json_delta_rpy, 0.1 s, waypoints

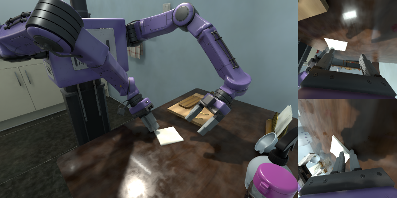R 388 86 22, 62 16 -77, -74 -19 -64, 18. L 532 166 73, -31 -64 -71, 90 -44 0, 78. Base. Camera 757 -278 419, -66 60 -45, 68 73 -1

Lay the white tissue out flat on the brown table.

{"right": {"position": {"x": 1.1, "y": -0.1, "z": -1.1}, "rotation": {"roll": -0.2, "pitch": 0.4, "yaw": 0.4}, "grip": 0.00}, "left": {"position": {"x": 0.8, "y": -0.1, "z": -0.1}, "rotation": {"roll": 0.5, "pitch": -0.2, "yaw": -0.2}}}
